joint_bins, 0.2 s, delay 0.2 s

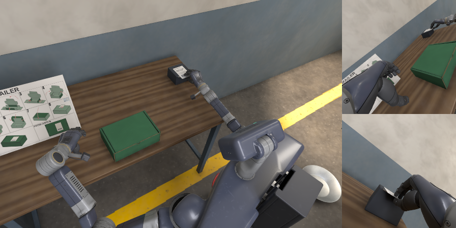R joints 62 50 -55 62 4 3 36, 697 -520 80, 84 -20 -50, 49 -12 87, 3, tips 15 36 125, 21 54 126, 4 54 127, -13 52 122, -27 57 109. L joints 49 79 -44 62 96 -81 -37, 615 285 189, 18 -31 -93, -67 66 -34, 70, tips 15 -4 124, 21 -89 125, 4 -89 125, -13 -90 122, -28 -92 108. Torso joints 426. Base. Camera -3 489 1085, 40 -52 -75, -72 -69 9

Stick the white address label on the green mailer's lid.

128 128 128 128 128 128 128 0 131 146 115 128 117 122 129 123 124 129 124 126 128 128 128 128 128 128 128 128 128 128 188 128 128 128 128 128 128 128 128 128 128 128 128 128 128 128 128 128 128 128
